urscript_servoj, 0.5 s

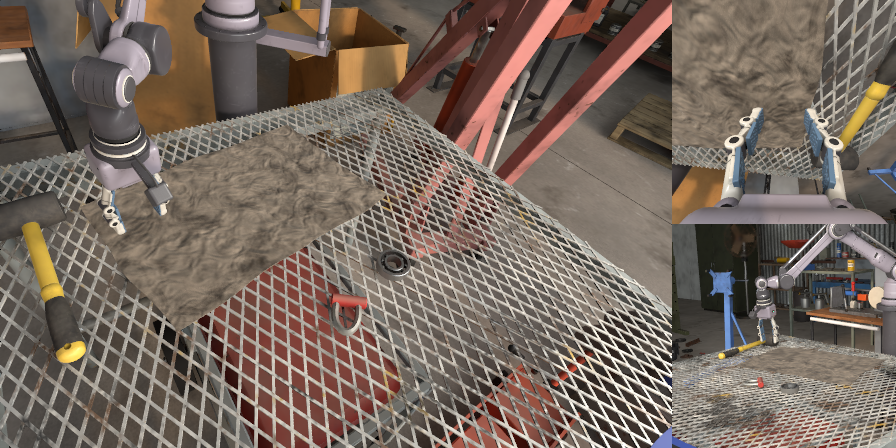R joints -6 56 132 -6 96 -49, 548 29 83, -9 -12 -99, 81 -59 0, 55. Camera 944 345 553, -70 -1 -72, -14 98 13
servoj([-0.0994, 0.9775, 2.3112, -0.1080, 1.6705, -0.8468])
rq_move(122)

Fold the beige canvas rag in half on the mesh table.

servoj([-0.0796, 1.0628, 2.2741, -0.1110, 1.6631, -0.8628])
